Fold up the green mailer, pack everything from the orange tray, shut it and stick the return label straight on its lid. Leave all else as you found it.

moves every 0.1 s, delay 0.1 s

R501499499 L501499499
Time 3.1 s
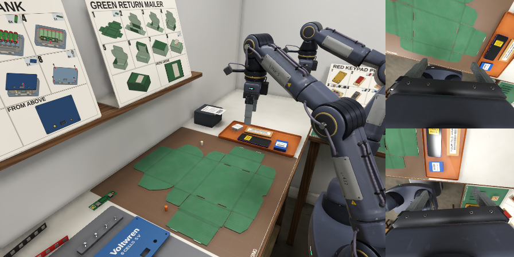C527 R612583507500600500534500594110e669554463 L547587445500600500534500594110e584562384

R501497499 L501497499
R501492499e500493500 L501493498e500493500
R500486498e500485500 L500486498e500485499
R500479498e500479500 L500478499e500479500
R501474499e499478501 L501475499e499480502
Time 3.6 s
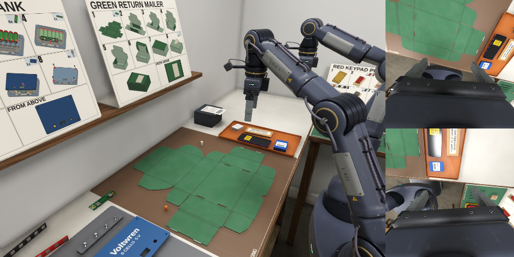C527 R612578507500600500534500594110e669549463 L547582444500600500534500594110e584557385

R501472499e498477501 L501472499e500478501
R501474499e499477500 L500474499e501478500
R501475498e499477500 L500475499e501477500
R501475498e499477500 L501475499e501477500
R500476498e500477500 L501476499e500477500
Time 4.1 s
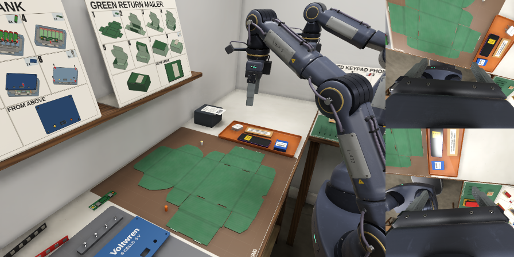C527 R612565507500600500534500594110e668536463 L547569445500600500534500594110e584545385

R500476499e500477500 L501476498e500477500
R501476499e499477500 L500476498e500477500
R501475499e499477500 L500474499e500477500
R501476498e500477500 L501475499e499477500
R501478498e501477499 L501479499e499478500
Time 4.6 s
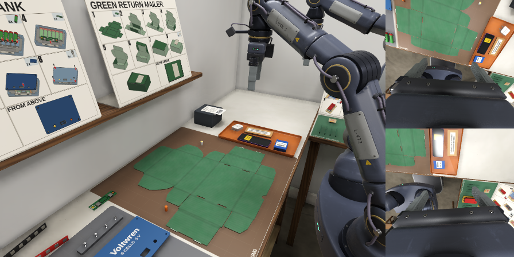C527 R612553507500600500534500594110e668526463 L547557444500600501534500594110e585535385

R501482499e502478499 L500483499e500477498
R501489499e501485499 L500489499e500484498
hold
hold
L501499498
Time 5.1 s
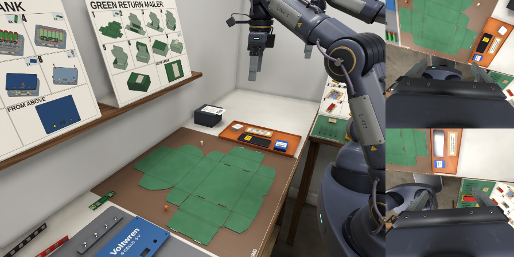C527 R612547508500600500534500594110e669517463 L547551445500600500534500594110e584526384

hold
hold
B500503497
B503513485
B506529467
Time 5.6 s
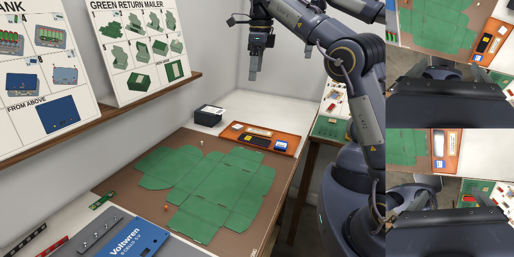C527 R612547507500600500535500594110e669517462 L547551445500600500535500594110e584525384

B510542451
B510547447
B510544449
B507532462
B504517480
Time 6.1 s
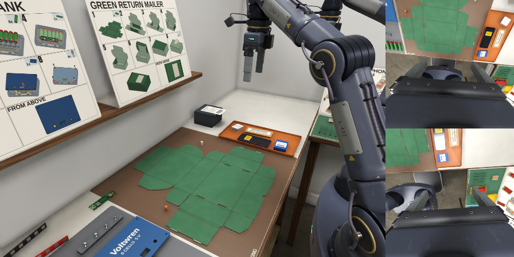C527 R620547492500600500550500587110e669517441 L545551442500600500550500587110e573525377

hold
hold
hold
hold
hold
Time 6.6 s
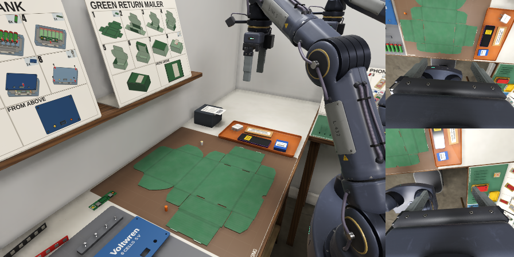C527 R621547492500600500552500586110e668517437 L545551442500600500552500586110e570525376

hold
hold
R484516490 L489513492500500500460
R467533481 L478526485500500500460
R458541476 L471532480500500500460
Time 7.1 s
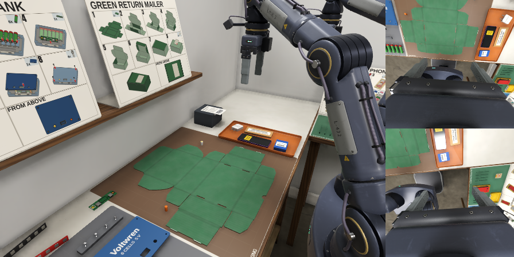C527 R614554488500600500552500586110e668518437 L540557440500600500552500586110e569523371

R460540477 L472531481
R460541477 L472532482500500500460
R460541477 L472531482501499500460
R460540478 L473531482501499500460
R459541477 L472532482500500501460
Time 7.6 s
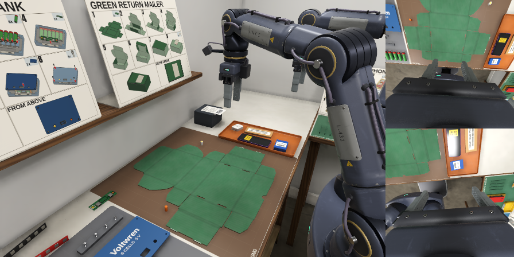C527 R593576478501600500552500586110e662517442 L525574431501600500551499586044e564521363

R459541477 L473532482500500501460
R459541477 L473531482500500500471
R460540478500499501500 L473530482
R460540479 L473531483
R459542478 L472533482
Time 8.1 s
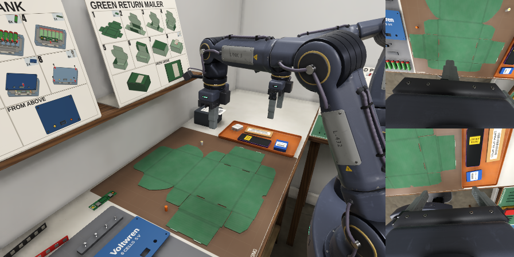C527 R571598467501600500551500586110e644517450 L511591423500600500551500586000e557523360

R459540478 L472532482
R460540478 L472531482
R459541478 L473531482
R459542478 L473532483
R461542480 L473532483
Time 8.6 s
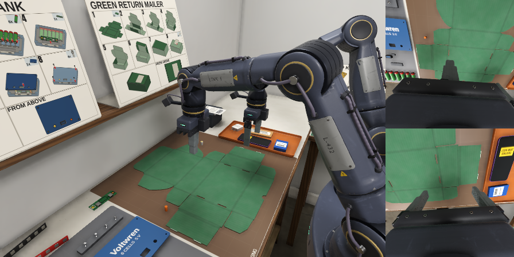C527 R552618457501600500551500586110e624522455 L497606415500600500551500586000e550526360

R470541484 L473532483
R480541489 L473531482
R490539495 L473531483
R497537499 L474532484
R500526500 L480532487
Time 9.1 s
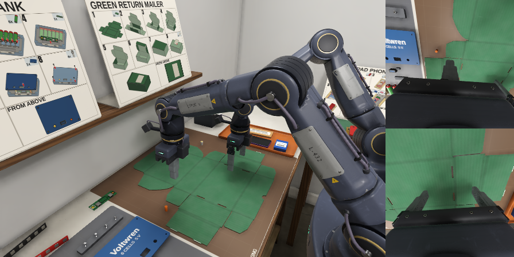C527 R540641451500600500551500586110e600533457 L481625405501600500551500586000e538536361

R501514500 L487530491
R501508500 L494530495
R501507500 L498527498
R501507500 L501516500
R501509500
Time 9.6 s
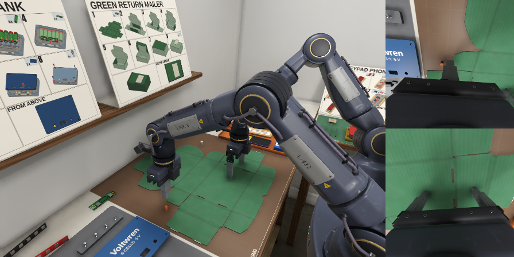C527 R540646451500600500551500586110e598534457 L477639403500600500551500586000e532542363

R501510500
hold
hold
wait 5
L501498500
hold
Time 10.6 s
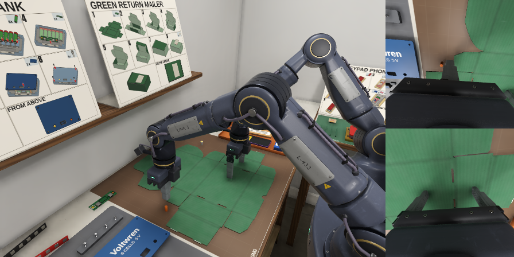C527 R540646451500600500551500586110e598535457 L477639403500600500551500586000e532542364

hold
hold
L499509500
L498517500
L499517499
L500510499
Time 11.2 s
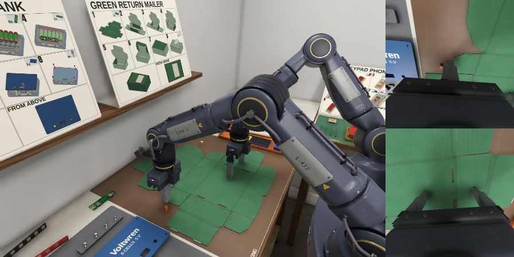C527 R540646451500600500551500586110e598535457 L477643403500600500551500586000e531544364

L500506499
L500504500
L502502503
L504500505
L504497505
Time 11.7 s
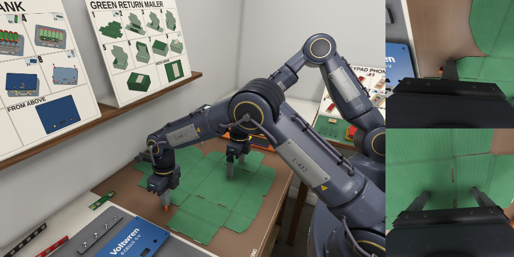C527 R540646451500600500551500586110e598535457 L477646403500600500551500586000e530545365

L502494503
L502489503
L503484504
L505479507
L507476511
